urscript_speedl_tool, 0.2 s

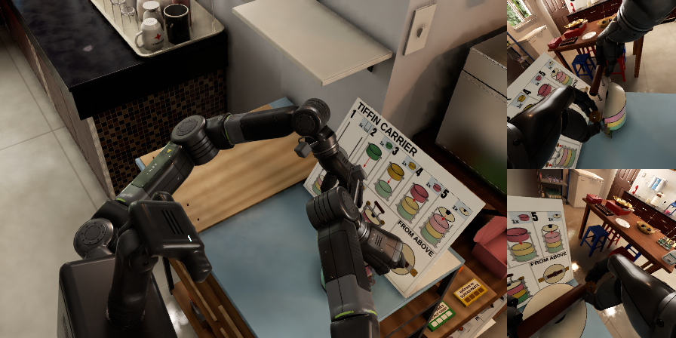R 272 890 593, 12 96 27, 91 0 -40, 18, tips 14 31 124, 23 62 125, 6 65 125, -10 41 57, -21 41 52. L 197 892 717, -12 96 -27, -91 0 40, 18, tips 17 -30 124, 24 -64 126, 5 -62 125, -10 -41 57, -21 -41 52. Base. Camera 1088, 1 73 69, 100 -1 0

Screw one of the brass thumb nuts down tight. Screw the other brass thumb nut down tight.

speedl(in_tool([0.004, 0.000, 0.001, -0.06, 0.01, 0.20]), a=5) # right
rq_move(248) # right
set_thumb([0.000, 0.000, 0.000]) # right
set_index([0.000, 0.000, 0.000]) # right
set_middle([0.000, 0.000, 0.000]) # right
set_ring([-0.005, 0.004, -0.002]) # right
set_little([0.000, 0.000, 0.000]) # right
speedl(in_tool([-0.002, 0.001, 0.000, -0.04, 0.00, 0.20]), a=5) # left
rq_move(247) # left
set_thumb([0.000, 0.000, 0.000]) # left
set_index([0.000, 0.000, 0.000]) # left
set_middle([0.000, 0.000, 0.000]) # left
set_ring([-0.002, -0.004, -0.005]) # left
set_little([-0.001, -0.004, -0.005]) # left
set_base([0.000, 0.000, 0.00])
